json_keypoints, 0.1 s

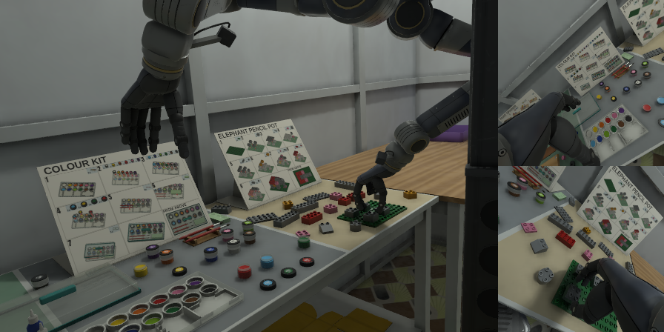R 185 -206 48, 0 0 -100, 95 -30 0, 38, tips 14 20 124, 24 73 125, 6 73 125, -10 43 57, -22 41 52. L 363 400 331, 0 0 -100, -95 30 0, 96, tips 15 12 123, 21 -106 124, 4 -106 125, -13 -107 122, -28 -104 102. Base. Camera -95 856 422, 53 -82 -21, -85 -52 -9
{"right": {"points": [184.5, -205.3, 167.6, 157.1, -197.0, 47.6, 212.1, -214.3, 47.7], "thumb": [13.5, 20.1, 123.7], "index": [24.2, 72.9, 124.7], "middle": [5.8, 72.6, 124.7], "ring": [-9.8, 42.6, 57.1], "little": [-21.9, 41.2, 51.6]}, "left": {"points": [363.1, 400.1, 450.8, 307.5, 417.1, 330.9, 418.2, 382.7, 330.7], "thumb": [15.1, 12.0, 123.1], "index": [21.1, -105.7, 124.2], "middle": [4.0, -106.2, 125.3], "ring": [-12.5, -106.9, 121.5], "little": [-28.1, -104.4, 102.2]}, "base": [0.0, 0.0, 0.000]}

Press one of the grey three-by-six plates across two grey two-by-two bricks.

{"right": {"points": [184.3, -204.9, 191.7, 156.6, -196.4, 71.7, 212.2, -213.8, 71.8], "thumb": [13.7, 20.2, 123.8], "index": [23.3, 72.6, 124.8], "middle": [5.8, 72.8, 124.8], "ring": [-9.9, 40.8, 61.1], "little": [-21.4, 39.8, 56.2]}, "left": {"points": [362.7, 400.2, 450.7, 307.1, 417.3, 330.8, 417.9, 382.9, 330.6], "thumb": [15.0, 12.0, 123.1]}, "base": [0.1, 0.1, 0.000]}
